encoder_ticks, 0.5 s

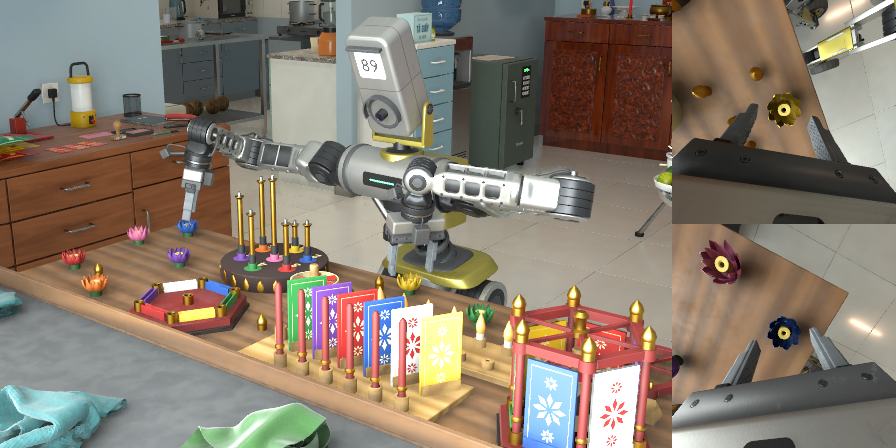R joints 143 96 -120 119 -95 108 -111, 327 -453 66, 14 -15 -98, -73 -68 0, 70. L joints 123 72 -104 134 -61 89 -60, 277 219 61, -11 -18 -98, -85 53 0, 70. Torso joints 223. Base. Camera 1665 1307 680, -70 -66 -29, -68 73 -1
3669,3140,685,3404,969,3276,783,70,3442,2866,862,3570,1355,3061,1366,70,223,0,0,2048

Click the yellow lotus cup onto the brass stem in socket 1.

3670,3139,685,3403,969,3276,783,70,3426,2865,807,3601,1302,3004,1375,71,223,0,0,2048
